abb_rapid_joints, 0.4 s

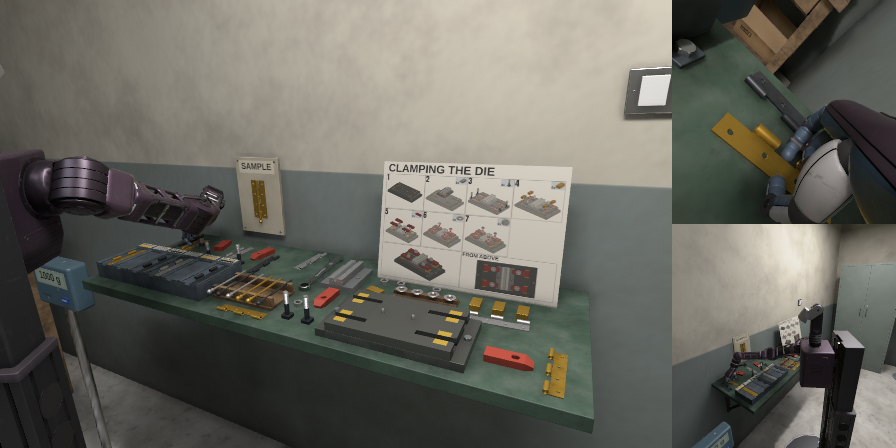R joints 58 26 -43 47 79 -69 -58, 622 -173 -2, 0 0 -100, 48 87 0, 8, tips 14 24 91, 15 52 92, 5 37 54, -8 33 49, -18 34 44. Torso joints 665. Base. Camera -742 -631 469, 96 -2 -29, -3 -100 -5
MoveAbsJ [58.1,26.1,-43.4,47.0,79.3,-68.9,-58.1], vmax, fine, tool0;
g_MoveTo 8.3;
Set_thumb [14.4,23.6,90.9];
Set_index [14.9,52.4,91.7];
Set_middle [5.3,36.7,54.3];
Set_ring [-8.2,33.3,48.8];
Set_little [-18.0,33.5,44.0];
Set_torso [664.9];
Set_base [0.0,0.0,0.0];

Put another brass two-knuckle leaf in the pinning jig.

MoveAbsJ [58.2,26.6,-43.4,48.3,79.2,-69.3,-57.0], vmax, fine, tool0;
g_MoveTo 0.0;
Set_thumb [15.2,29.5,88.5];
Set_index [15.9,45.6,89.2];
Set_middle [5.3,37.6,52.9];
Set_ring [-8.2,34.4,47.7];
Set_little [-17.6,33.9,42.8];
Set_base [-0.1,-0.2,0.0];
